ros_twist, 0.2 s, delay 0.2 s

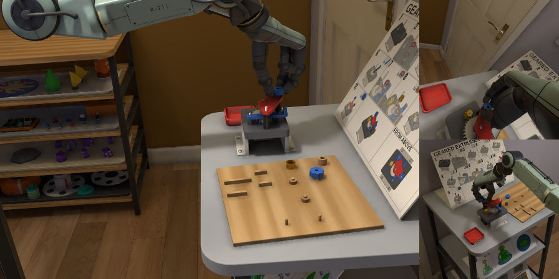R 570 -61 125, 0 -1 -100, 97 25 0, 15, tips 21 39 148, 31 72 150, 8 73 150, -13 51 68. Camera 193 -927 483, 22 86 -45, 96 -28 -7

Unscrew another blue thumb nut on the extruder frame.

twist: {linear: {x: 0.003, y: 0.002, z: 0.000}, angular: {x: -0.01, y: 0.01, z: 1.37}}
gripper: {position: 0.000}
thumb: {thumb_x: -0.009, thumb_y: -0.003, thumb_z: -0.001}
index: {index_x: 0.000, index_y: 0.000, index_z: 0.000}
middle: {middle_x: 0.000, middle_y: 0.000, middle_z: 0.000}
ring: {ring_x: 0.000, ring_y: 0.000, ring_z: 0.000}
